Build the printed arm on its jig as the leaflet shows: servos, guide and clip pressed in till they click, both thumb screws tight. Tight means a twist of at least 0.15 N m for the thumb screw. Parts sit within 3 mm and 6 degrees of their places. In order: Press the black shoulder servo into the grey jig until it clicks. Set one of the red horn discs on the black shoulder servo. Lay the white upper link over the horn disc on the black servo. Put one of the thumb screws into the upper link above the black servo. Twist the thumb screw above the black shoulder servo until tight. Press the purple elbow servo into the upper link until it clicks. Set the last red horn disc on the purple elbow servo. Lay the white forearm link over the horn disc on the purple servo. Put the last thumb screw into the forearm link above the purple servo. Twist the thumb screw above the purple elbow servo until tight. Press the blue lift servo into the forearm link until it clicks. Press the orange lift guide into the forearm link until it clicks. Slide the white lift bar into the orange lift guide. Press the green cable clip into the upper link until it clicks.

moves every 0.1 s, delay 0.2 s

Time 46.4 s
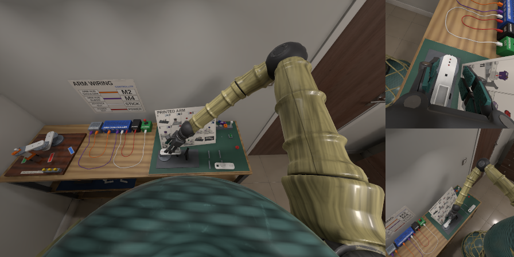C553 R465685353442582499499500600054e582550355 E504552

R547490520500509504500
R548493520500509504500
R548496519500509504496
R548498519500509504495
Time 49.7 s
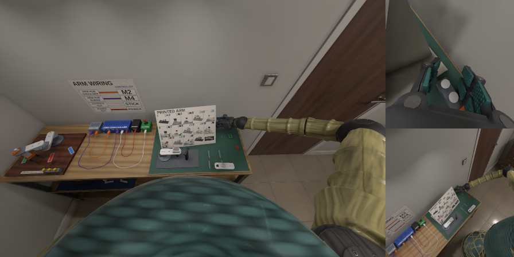C553 R550701415441560554568501573050e653598313 E504552

hold
R500506499500500499487
R500512499500500498486
R499514499
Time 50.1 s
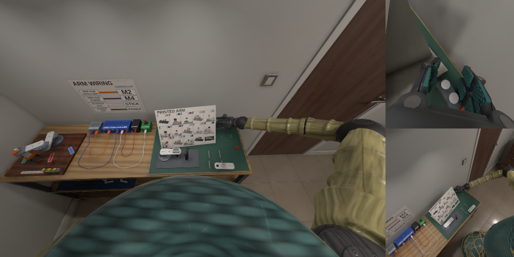C553 R550701416441560554568501573050e653598313 E504552

R499511500
R500506500
hold
hold
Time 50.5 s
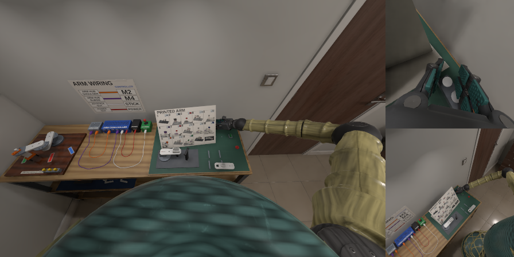C553 R550706415442561554568500573036e652602312 E504552

R499499500500500500464
hold
hold
hold
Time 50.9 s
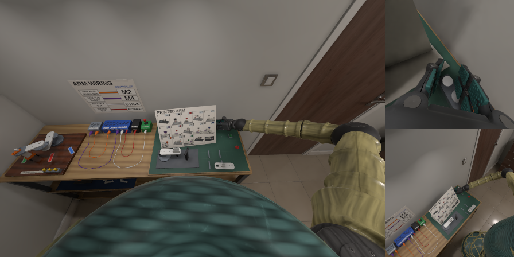C553 R550706415442561554568500573024e652602313 E504552

hold
hold
R499492500
R499484500
R500480499
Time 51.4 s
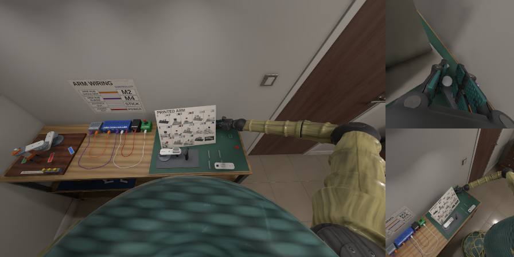C553 R550706415442561554568500573022e652601312 E504552

R502479496
R508475486
R514471475501500501500e525487472
R517471464e530493461
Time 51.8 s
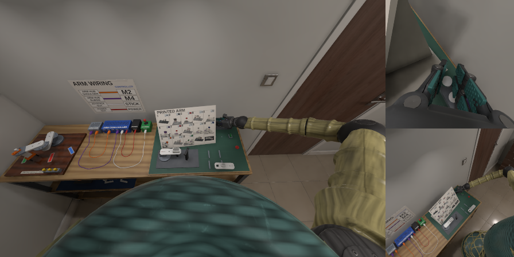C553 R551697414442561554568500573022e657595309 E504552

R512473458501499502500e529498457
R495479457e523509460
R476484459e513521470
R463488465e503530482
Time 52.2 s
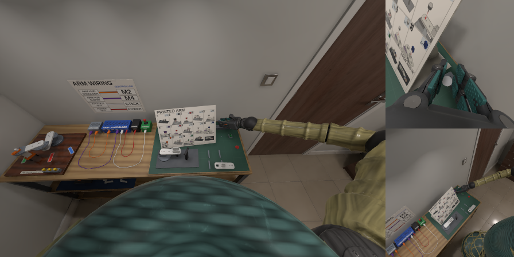C553 R556685398441559555569500573022e668595292 E504552

R457492471e496531494
R452496475e490531504
R450497479e485530511
R448498481e480531516
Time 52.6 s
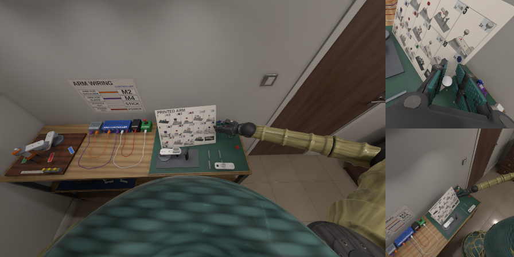C553 R540680384441559555568500573022e667608288 E504552

R448499481e477531518
R449500481
R448499481
R448499482
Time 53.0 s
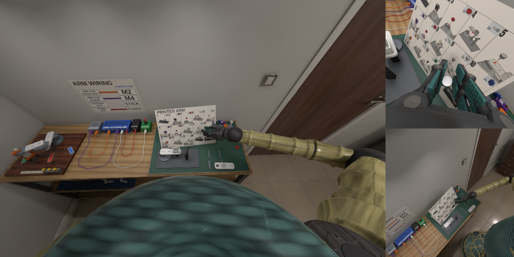C553 R518679375441559555568500573022e658621296 E504552

R448499482
R448500482500500499500e463531522
R449500481
R449500481
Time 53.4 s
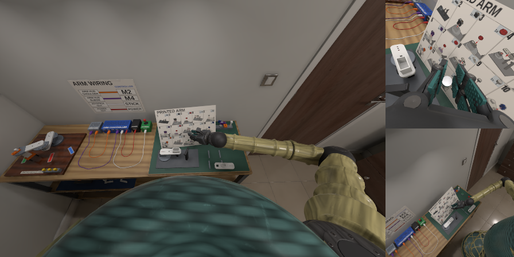C553 R495679368441559555568500573022e643634306 E504552

R449499482
R449500481499500500500e453527518
R449503480e452527515
R450506480e451526512
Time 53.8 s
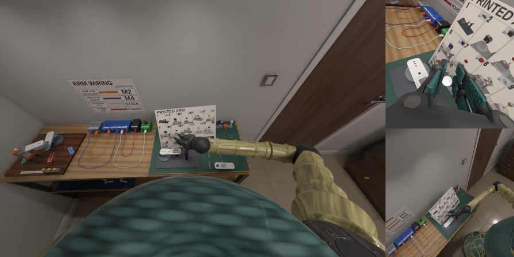C553 R473678360441560555568500573022e624645315 E504552

R454509482500500499500e453524508
R467514486e466520502
R481516492
R492510496
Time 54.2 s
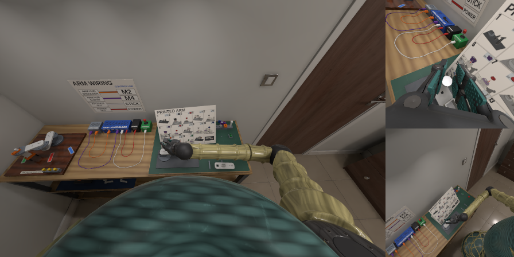C553 R452682352442561554568500573022e605656319 E504552

hold
R500500500
hold
hold
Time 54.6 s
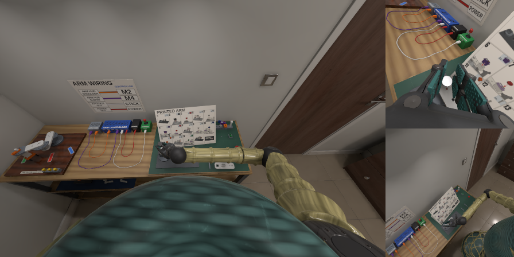C553 R449685351442560554568500573022e603657318 E504552

hold
R501500500
R501500500
hold
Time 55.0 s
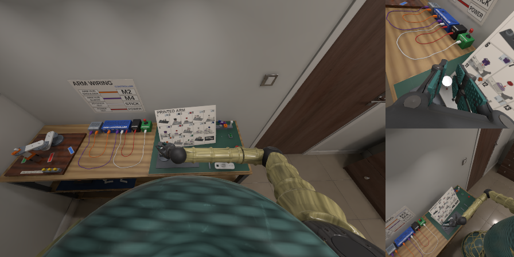C553 R449685351442561554568500573022e603657318 E504552

hold
R501502501
R501503501
R500503500
R499503500
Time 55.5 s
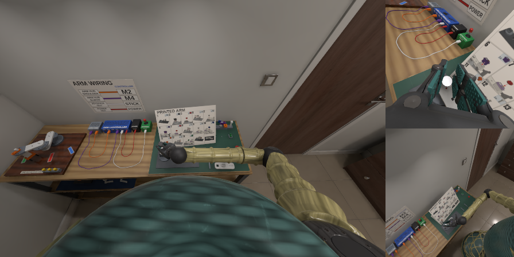C553 R450686351442561554568500573022e604657318 E504552

hold
hold
hold
R500501499500500501500
R500502499
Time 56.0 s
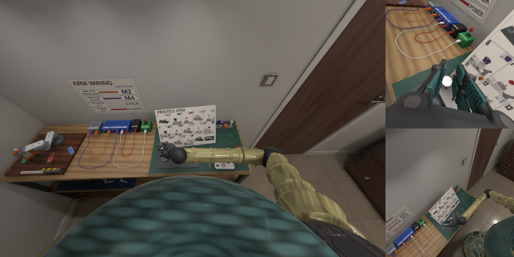C553 R449687351442561554568500573022e603658318 E504552

R500502500
R500502500
R500503500
hold
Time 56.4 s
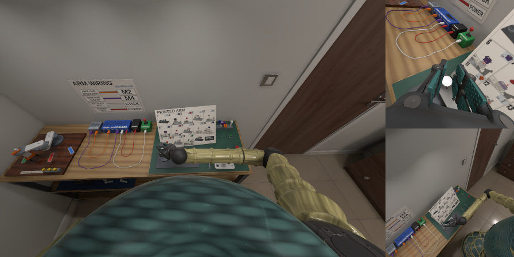C553 R449688351441560554568501573022e604658317 E504552

R500501500
hold
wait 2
R500503500
R500505500
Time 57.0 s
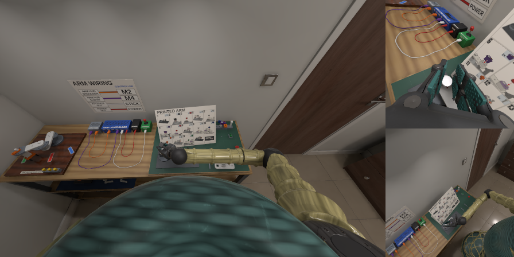C553 R449688351441560554568501573022e604658317 E504552

R500505500
R499504500
R499504500
R500504500
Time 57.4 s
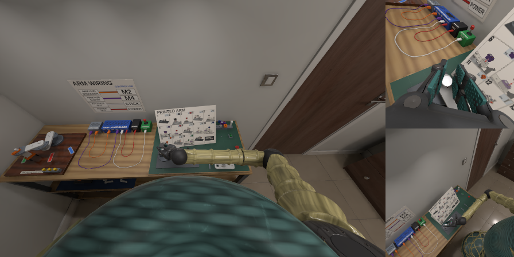C553 R449690351441560554568501573022e604659316 E504552

hold
hold
hold
hold
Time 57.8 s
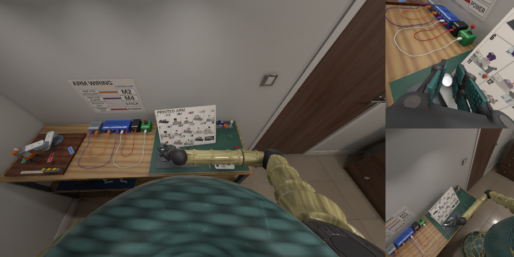C553 R449691351441560554568501573022e604659316 E504552

R500500500500500499504
R500500500500500500514
hold
hold
hold
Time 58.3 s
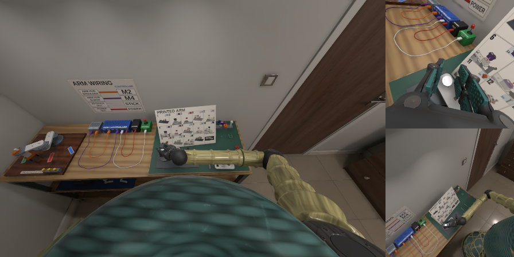C553 R449691351441560554568501573036e604659315 E504552

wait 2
R499494500498497497500
R499490499496494494500
R499492500493491491500
R499498500492489489500
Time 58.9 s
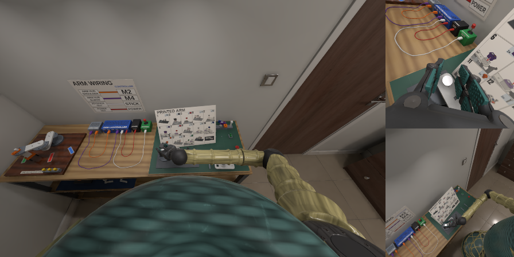C553 R449690351441562552566500575036e604655320 E504552

R499500500492488488500e492464530
R499501500492488488500
R500501500492488487500
R500501500492487486500
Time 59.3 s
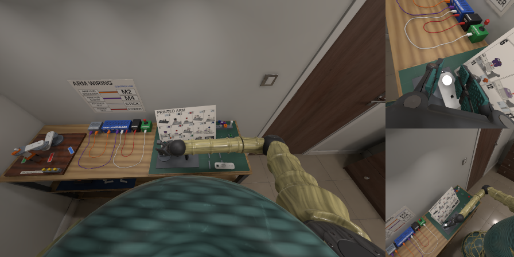C553 R449689351445576535553499585036e601640333 E504552

R499500500493487486500
R499500500494488486500
R500500500495488486500e477473519
R500500500495487486500
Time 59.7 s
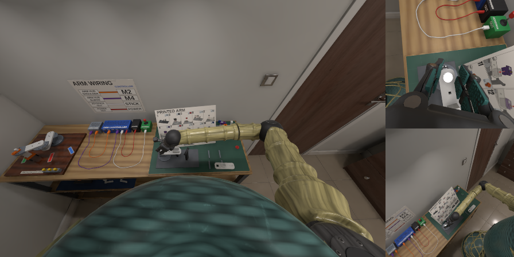C553 R449690351457589518537499593036e593625344 E504552

R499500500496487486500
R499501500497488485500
R500501500498488485500e469482512
R500500500499488485500
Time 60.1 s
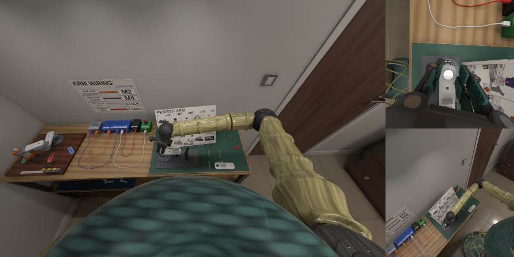C553 R449690350474596505518500598036e582614351 E504552

R500500500499488485500
R500500500500489487500
R500500500500493492500
hold
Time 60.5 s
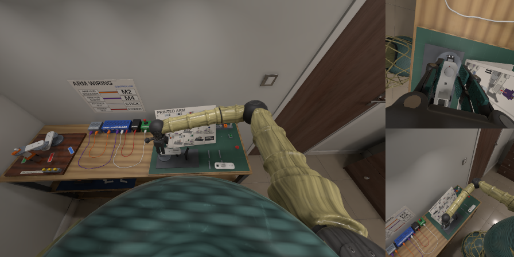C553 R449691351495600501500499600036e569607355 E504552

R500499500
hold
hold
hold
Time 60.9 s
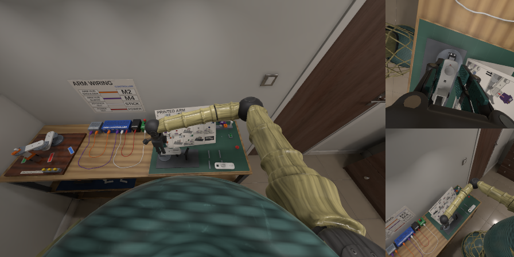C553 R449691351500600500496500600036e567606355 E504552

R499500500
hold
hold
R501505499
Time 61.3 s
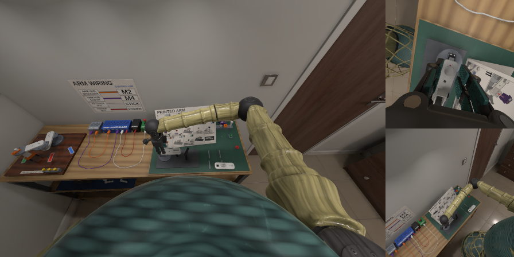C553 R449691351500600500496500600036e567606355 E504552

R502509499499500499496
R502510499
R501508499
R500505499
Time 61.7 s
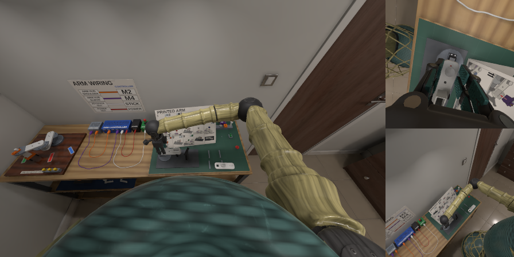C553 R450693350501600500496500600032e567608355 E504552

hold
hold
R500500500500500500468
hold
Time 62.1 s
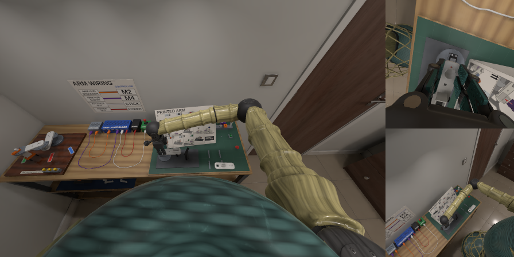C553 R450695350501600499496501600032e567608355 E504552

hold
hold
hold
R500501499
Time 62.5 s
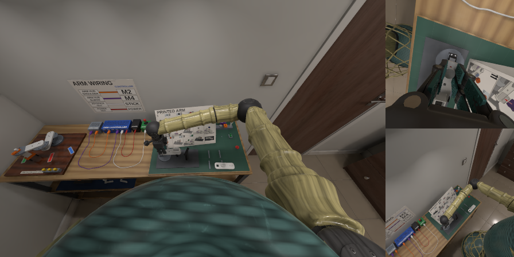C553 R450695350501600500496500600020e567608355 E504552

R500503499
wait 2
R500503499499522500500e503513496
R500503499499543500500
R500503499500551500500e505522493
R500503499500554500500
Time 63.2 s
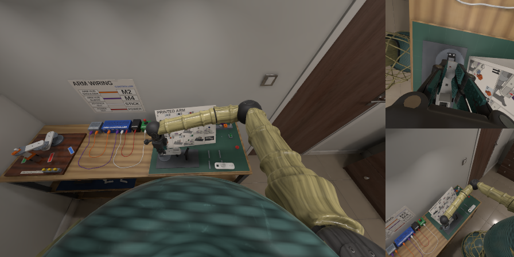C553 R450695350501600499527500596020e568612354 E504552

R500503499500555500500e504525491
R500503499500554500500
R500503499500554500500
R500503499499554500500e502526489
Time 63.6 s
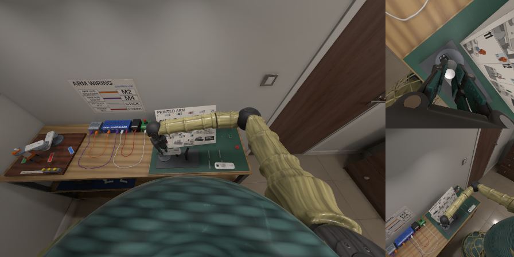C553 R450695351500600500588500547020e570621350 E504552

R500503499499554500500
R500503499500555499500e501528487
R500503499500555499500
R499504499500554499500
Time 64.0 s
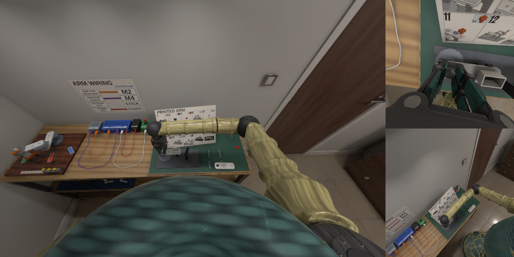C553 R450695350500600499595500468020e571632346 E504552

R500504499500554499500e498529484
R500504499500552500500e498530482
R500504499500534500500e498520487
R499504499499513500500
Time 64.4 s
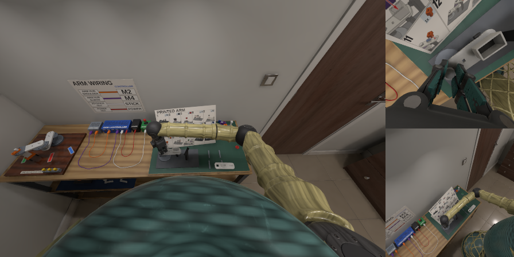C553 R450695350500600500543500410020e570643339 E504552

hold
hold
R499503499499500500515
R499502499499500500511
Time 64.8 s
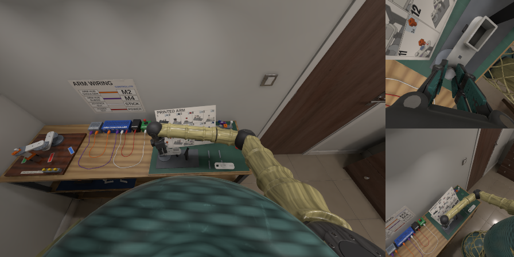C553 R450695351500600500532500405020e570645338 E504552

R499501499
R500498500500497500500
R500498500500477500500
R500499500500456500500
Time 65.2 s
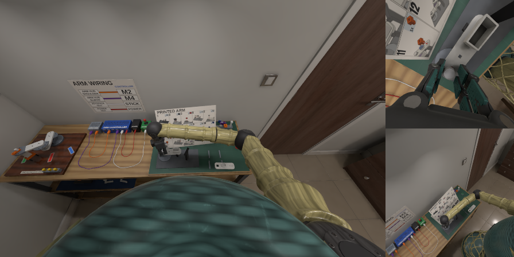C553 R450695350500600499534499406031e570645338 E504552

R500500501500447500500e501474515
R500500501500446500500
R500499500499446501500
R500498500499446501500e500476512
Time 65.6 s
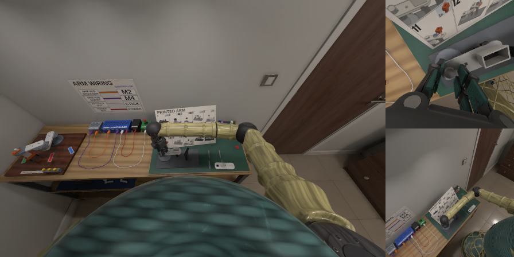C553 R450695350501600499588499453031e570634344 E504552

R500499500500447501500
R500500500500448500500
R500500500500448500500e497478509
R499500500499448501500
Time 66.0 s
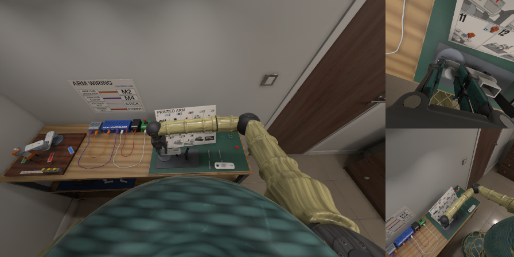C553 R450695350501600500595500532031e570622350 E504552

R500499500499448501500e497481507
R500499500500448500500
R500499499500449500500e496482506
R499499500500449500500
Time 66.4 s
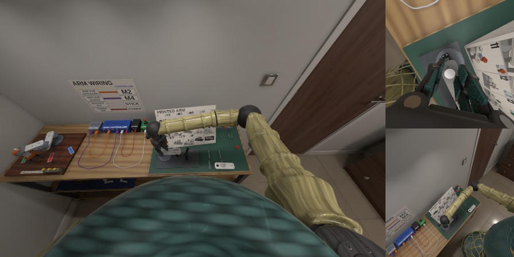C553 R450695350501600499544500590031e568614353 E504552

R500500500499448500500
R500499500499448501500e496482505
R500500500500448501500
R500500500500448500500e496487503
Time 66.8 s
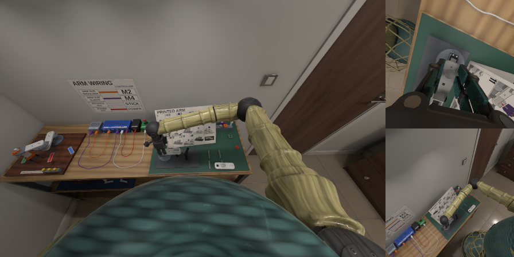C553 R450695350501600499467501595031e566605356 E504552

R500499500500449500500
R499500500500448500500
R500500500500448500500e495486503
R500499500499448500500
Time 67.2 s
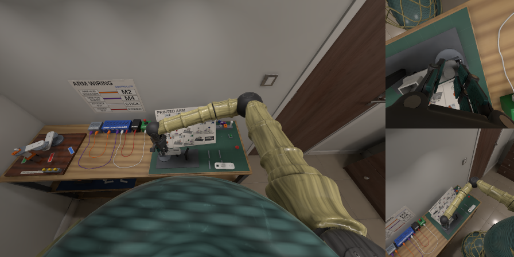C553 R450695350501600500410501543031e564599357 E504552

R500500500499448500500
R499499500500449501500e496488502
R500499500500449501500
R500500499500448500500
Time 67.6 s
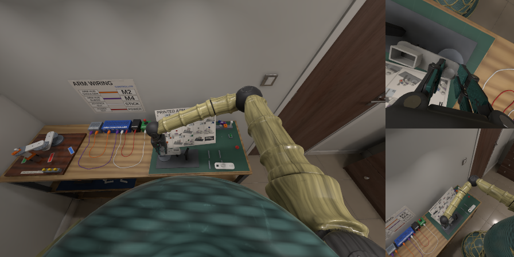C553 R450695350500600499406500467031e562593358 E504552

R500500500500448500500e495488502
R500500500500448500500
R500499500500451500500e498491501
R500499500500468500500
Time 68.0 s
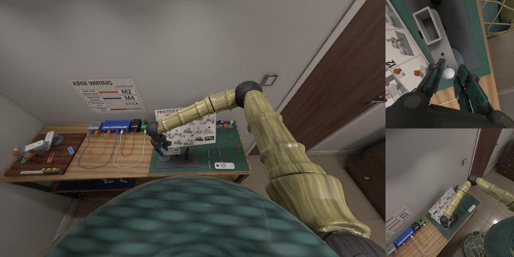C553 R450695350500600499457500410031e560587359 E504552

R500501499500488500500
R500500500
R500500500500500500488
hold
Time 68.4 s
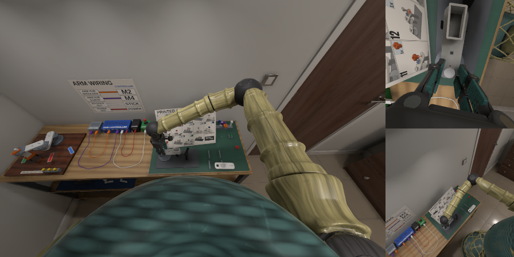C553 R450695350500600500485500401031e559586359 E504552

hold
hold
R500500499500503500500
R500500499500520500500
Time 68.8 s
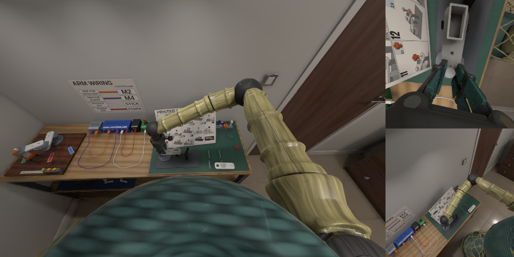C553 R450695350500600500485500401021e559586359 E504552

R500500499500540500500
R500501499500550500500e505514498
R500501499499552500500
R499501500499553500500
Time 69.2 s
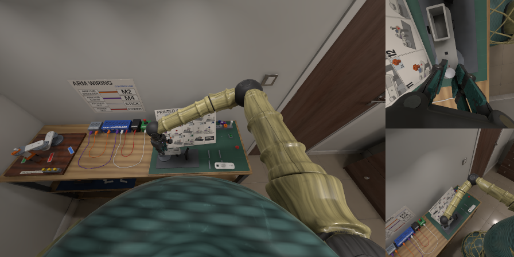C553 R450695350500600500440500420021e560589359 E504552

R499502499500553500500e504515498
R499502499500552499500
R499502499500552500500
R499503499500552500500e506517497
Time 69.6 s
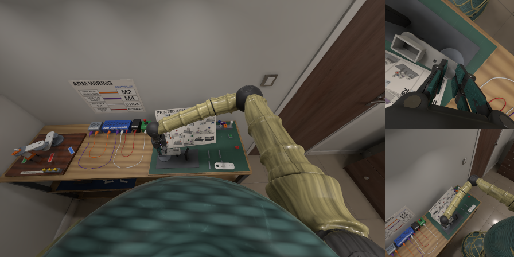C553 R450695350501600499401501487021e562594358 E504552

R499503499500552500500
R499503499500552500500e506519496
R499503499500553500500
R499502499500552500500
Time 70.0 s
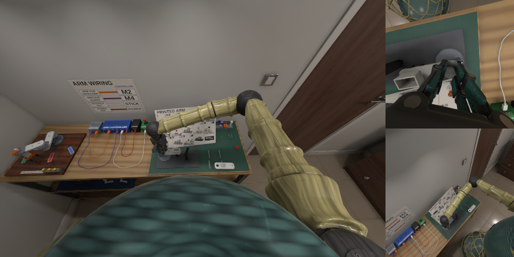C553 R450695350501600500421501561021e564601357 E504552

R499502499500552500500e506520495
R499502499500553500500
R500502499500552500500
R500502499500552500500e506522493
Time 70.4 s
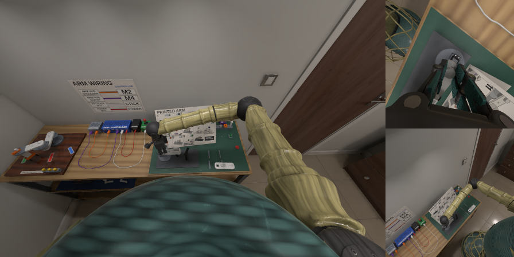C553 R450695350501600499488501599021e566608355 E504552

R500502499500552500500
R500502499500552500500
R500502499500552500500e504522492
R500502499500553500500
